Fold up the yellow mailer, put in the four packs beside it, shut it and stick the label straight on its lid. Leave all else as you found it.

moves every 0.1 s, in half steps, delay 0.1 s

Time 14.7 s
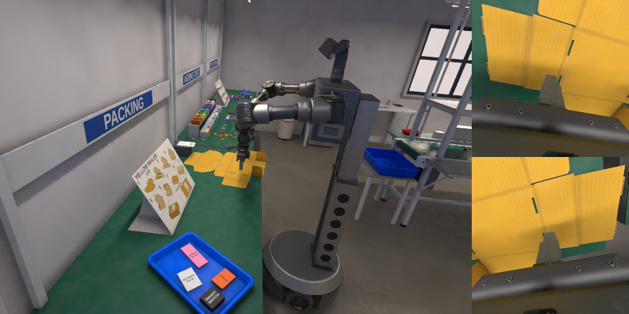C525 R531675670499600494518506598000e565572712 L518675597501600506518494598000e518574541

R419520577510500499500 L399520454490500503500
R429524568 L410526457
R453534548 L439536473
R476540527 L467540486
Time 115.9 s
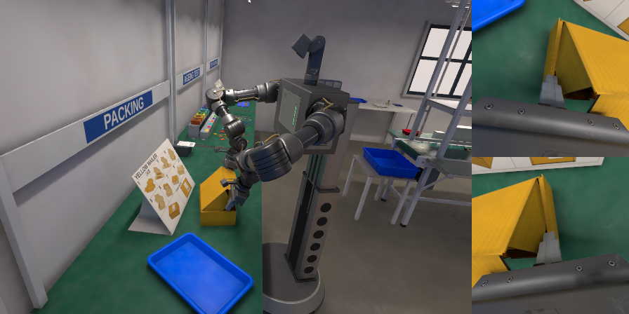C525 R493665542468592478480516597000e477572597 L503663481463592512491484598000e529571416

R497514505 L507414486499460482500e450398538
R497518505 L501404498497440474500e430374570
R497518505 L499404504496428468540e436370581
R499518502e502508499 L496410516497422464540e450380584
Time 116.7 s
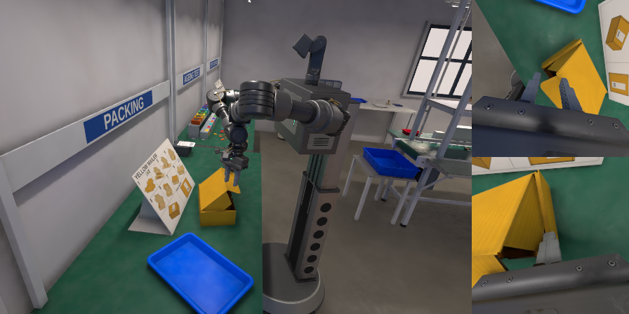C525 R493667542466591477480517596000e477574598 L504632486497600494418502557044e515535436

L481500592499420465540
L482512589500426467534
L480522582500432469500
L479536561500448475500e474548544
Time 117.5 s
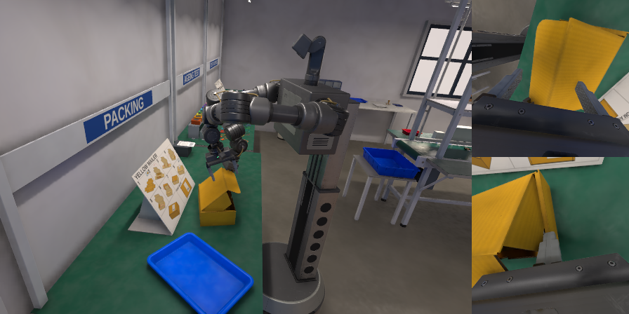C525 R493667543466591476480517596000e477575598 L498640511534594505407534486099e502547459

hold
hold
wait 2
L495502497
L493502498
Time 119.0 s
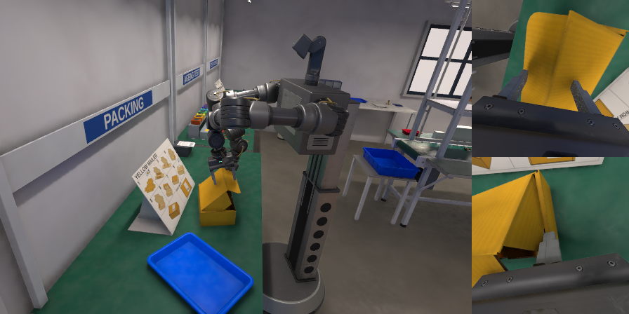C525 R493667543466591476480517596000e477575598 L498648511521598503404521484079e502553458

L495512497496500518500
L493516498495500528490
L491518498493500537500
L489516499494500539490
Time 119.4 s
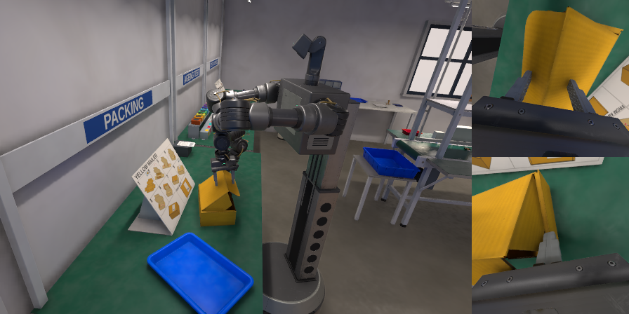C525 R493667543466591476480517596000e477575598 L498650511509600501402509483064e502553458

L487516497494500539500
L487516497494500539490
L487520497492500539492e487514547
L491524498492500539500e482516567
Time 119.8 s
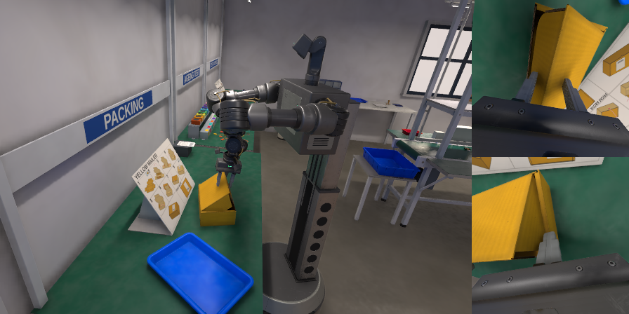C525 R493667543466591477480517596000e477575598 L496653511482598497403482483044e501554461

L496528499492500539500e480516590
L502530501493500537500e484518612
L504532501492500533500e489528623
R499524504 L507532502496500524514e499530608
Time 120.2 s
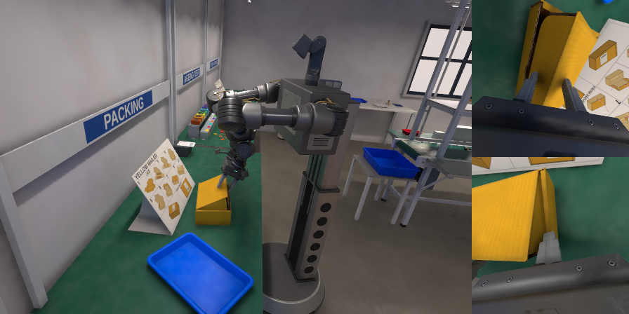C525 R493667542466591477480517596000e477575598 L497658511457590493411456485046e498557477

L511526501500500492500e501508504
L521518501507498455500e503482400
L523512502511500441511
L522516505512502451500
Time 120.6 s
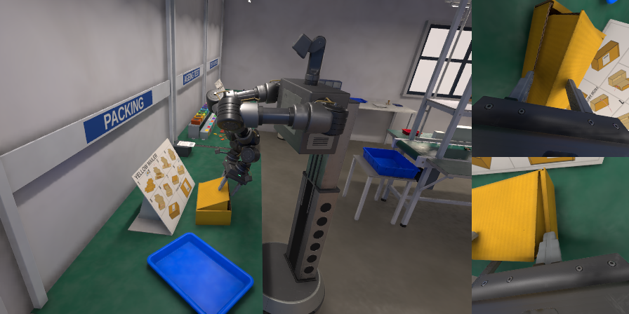C525 R493667543467591476480518596000e477575599 L500662511464593493408463484067e499558474

L518522506507502465504
L516522506506500469500
R499518504 L510520506505500470500
R499508502 L504516501506500474500
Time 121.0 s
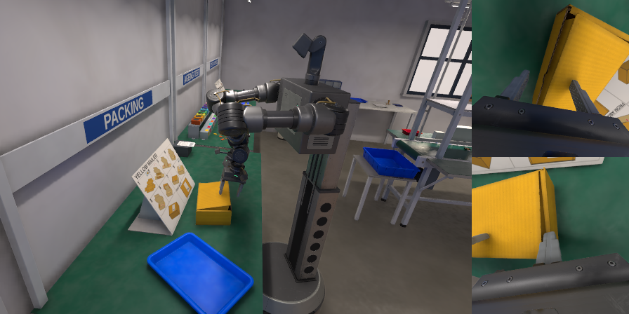C525 R493667543467591476480518596000e477575599 L504665512485599497403484484076e500560467

R499496502 L500514500505500480500
R499482502 L498514501503500487500
R501476502 L500512500
R502482501
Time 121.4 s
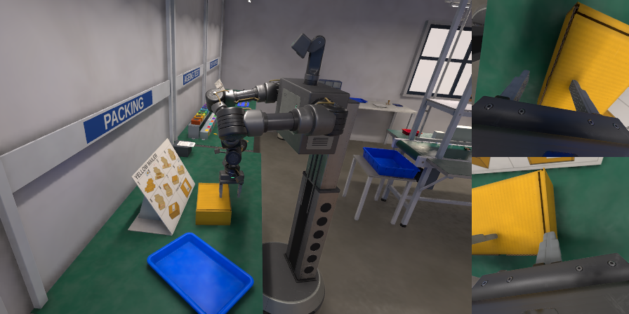C525 R493666543468592478480516597000e477573598 L504668512499600500401499483075e501562464

R500494500
hold
hold
hold
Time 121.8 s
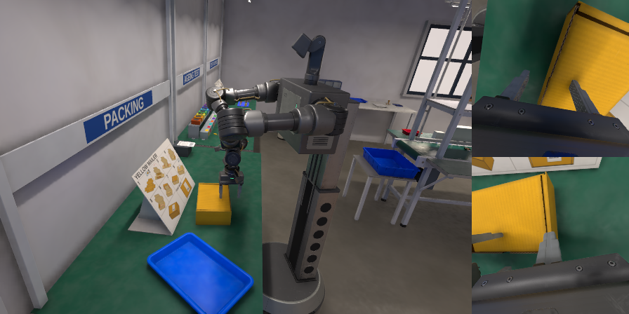C525 R493664543468592478480516597000e477571597 L505669512500600500401500483075e501563463

hold
R494496524496504499500 L496480501
R485490552491508498500 L488456501500502500460
R473490586486512495500 L464440505500504500460e499444504
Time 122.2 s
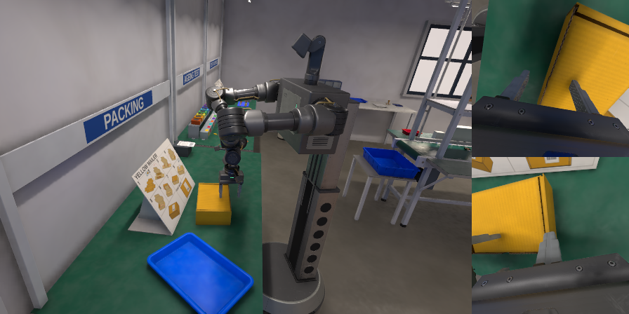C525 R492663546468592477481518597000e477571599 L504666512500600500401500483076e501562463

R468496606482516494536 L441440511499506498460
R463502617476518494500e536528732 L421442514499508498500
R463502619473518493500e571530746 L414448512500508500460
R461502618471520493500e602528738 L416454510500508500460
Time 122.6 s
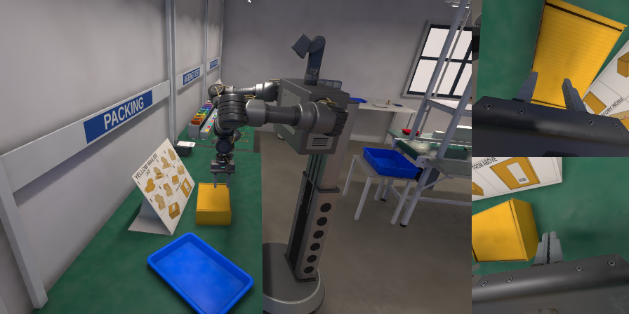C525 R486663566468589468493531595009e478573634 L492655514501600500401501488040e501551464

R462500615467520494500e626518711 L426458509500506500468
R461500618465520493500 L438464508
R459500618463520493500 L453474504
R461500618461522494500 L471484501
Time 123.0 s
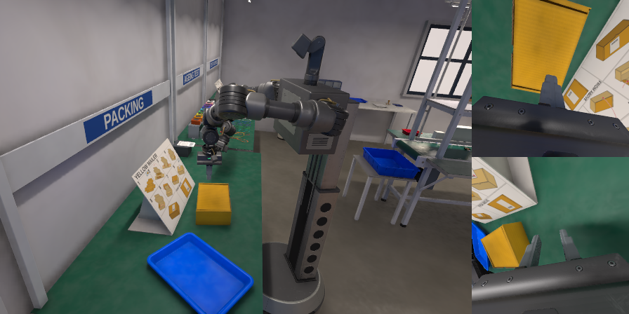C525 R478662590467583454508551586036e501577676 L478647516501600500400501491000e500545469

R460500616461524494500
R462498615461524492500 L498500499
R463498617460524490500
R463498619458524490500
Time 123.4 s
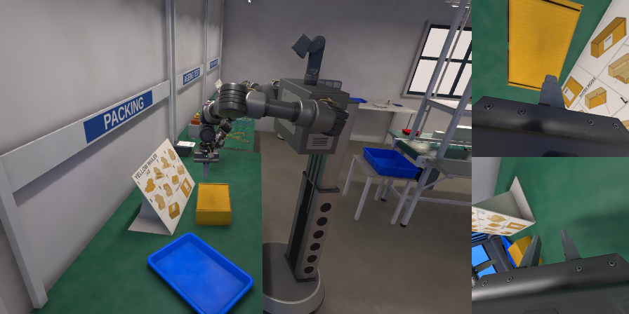C525 R469662616462568438526573564036e527574696 L475645516500600500400500491000e500544470

R463498619458526490500
R463496619458526490500
R463494619458526490500
R463494619459528492500e503522497
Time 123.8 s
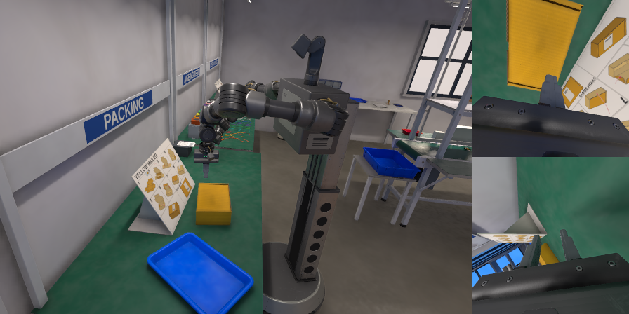C525 R463662637455554429538584539036e533573699 L475645516500600500400500491000e500544470

R463496619461530492500e500538492
R466496608465526493500e501552487
R471498594471524493500e502560485
R475500569478518495500
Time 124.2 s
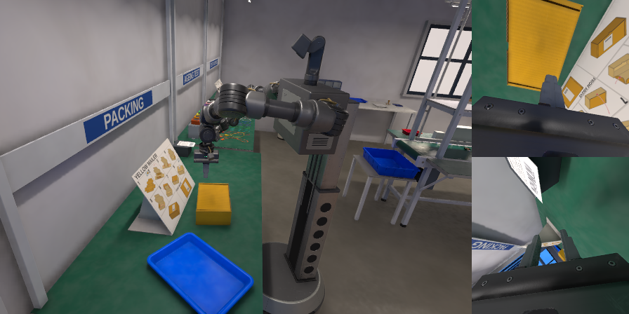C525 R456661661444538426548587509036e534580698 L475645516500600500400500491000e500544470

R477504545483514498500
R483504523491508498500
hold
R496498501500502500500
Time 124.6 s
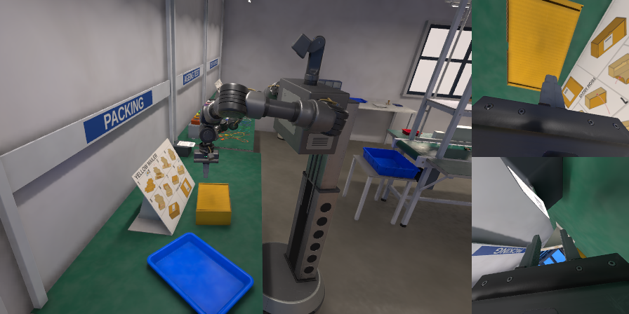C525 R452661669439533427550586497036e534590695 L475645516500600500400500491000e500544470

hold
hold
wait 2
L504500501
hold
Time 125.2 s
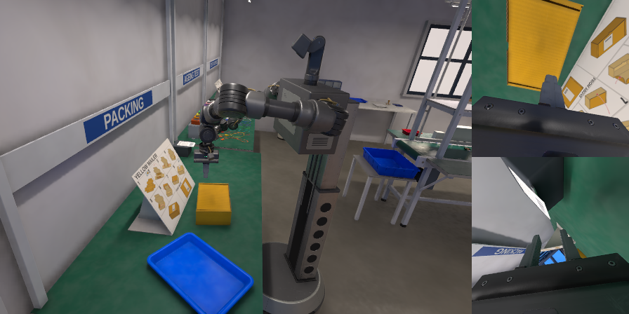C525 R452661669439532428550586496036e534590695 L475645516500600500400500491000e500544470

hold
hold
R489506497
R474514494
R463522491
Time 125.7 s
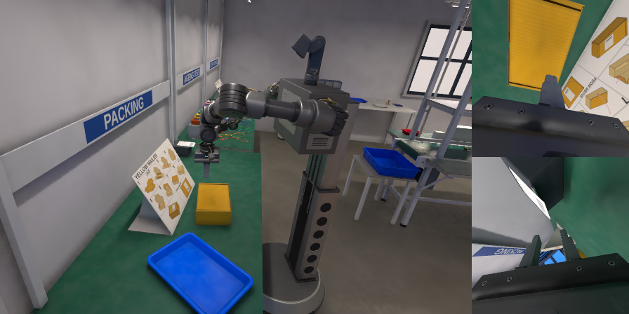C525 R452662669439532428550586496036e534591695 L476645516500600500400500491000e500544470

R459524492500500500495
R459520494
R462514496500500500495
R467506498500502500495
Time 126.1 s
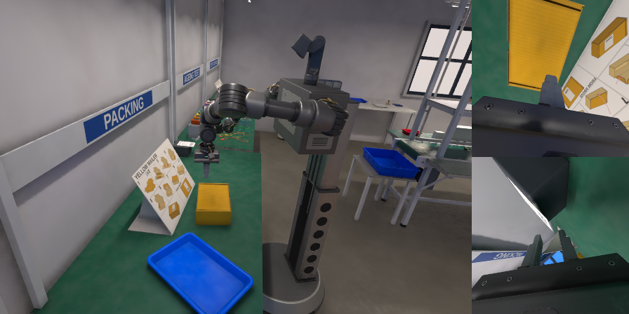C525 R444666668439532427550586497031e529599688 L475645516500600500400500491000e500544470

R475502498
R484498500
hold
hold
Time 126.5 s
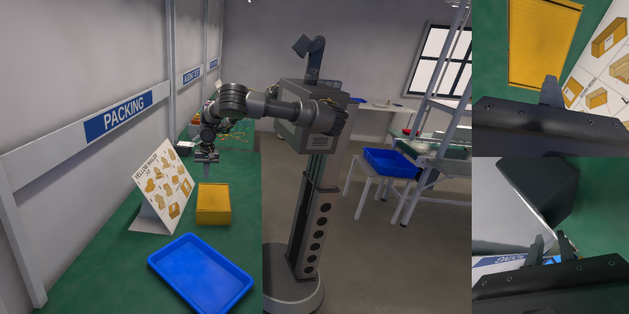C525 R438667668439532428550586496026e525603684 L476645516500600500400500491000e500544470

R502500499500500500495
hold
R500500500500500500495
hold
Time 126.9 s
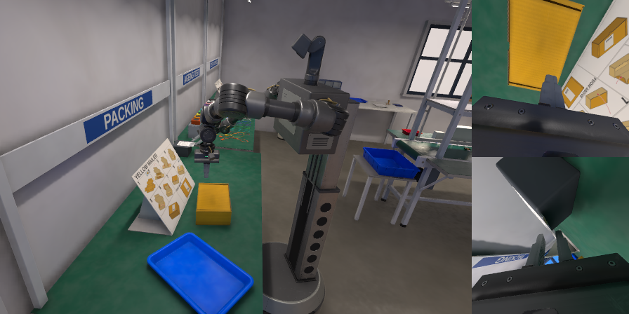C525 R438667668439532428550586496021e525603684 L476645516500600500400500491000e500544470

R498498501500500500495
hold
R496500501501500502497
hold
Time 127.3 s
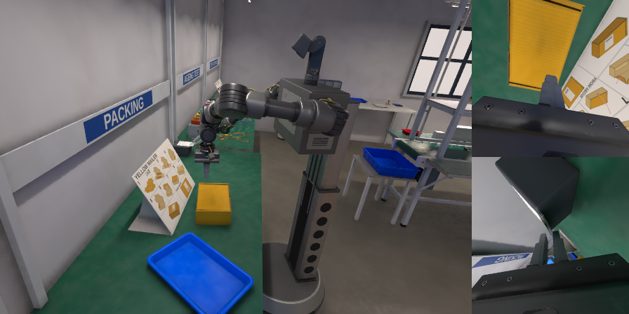C525 R439666668439532428550586496011e525603684 L476645516500600500400500491000e500544470

R500502500500500500497
hold
R506508498
R506502498
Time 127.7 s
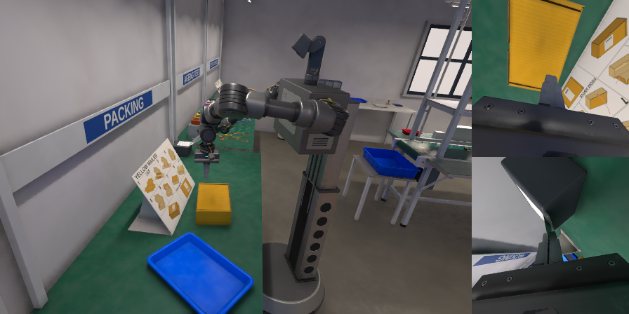C525 R438665668438531428548587496001e525604683 L476645516500600500400500491000e500544470

R510494497
R514480498
R520464499
R522452498
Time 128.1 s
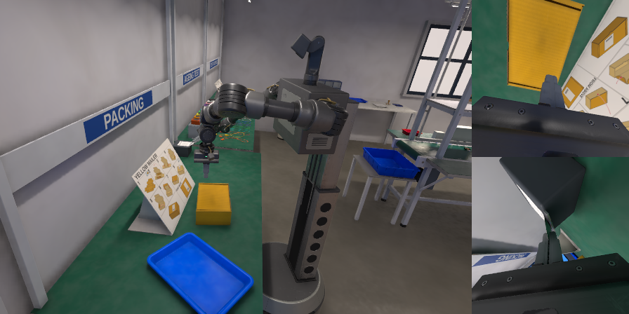C525 R439664668439532428550587496000e526600686 L475646516501600500400501491000e500544470

R526450497
R531448498
R532448498
R531448498
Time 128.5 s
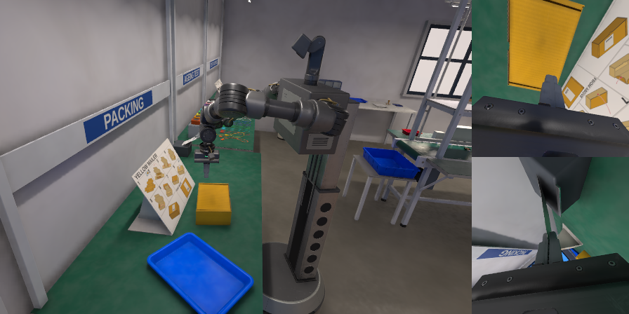C525 R444654667439532428550587496000e530586695 L476645516500600500400500491000e500544470

R527452493
R526470466
R524488436
R528500408e506478507
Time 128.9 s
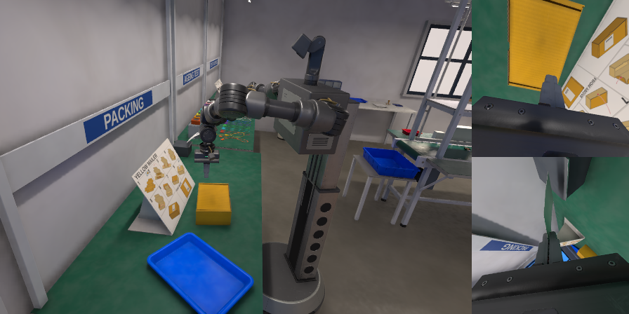C525 R449646665439532428550587496000e537575700 L476645516500600500400500491000e500544470

R532500394500498500500
R536500385500496500500
R536498385500496500500
R536498385500496500500
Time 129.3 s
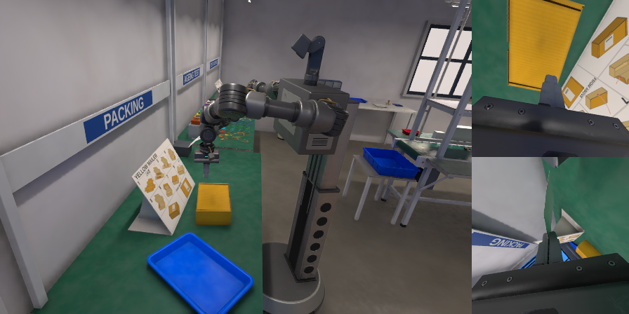C525 R455646645439532427550587497000e537572701 L476645516500600500400500491000e500544470

R536500383500494500500
R536500383500494500500
R534500386500494500500
R534500386500494500500e463526479
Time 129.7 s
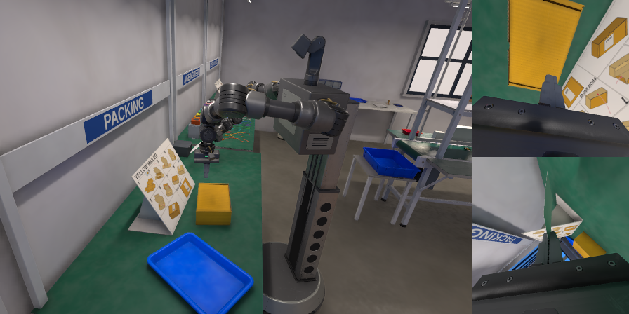C525 R462646622442532425550587498000e535575700 L476645516500600500400500491000e500544470

R534500386e456530472
R536500385500494500500
R537500387500494500500
R534498386500494500500
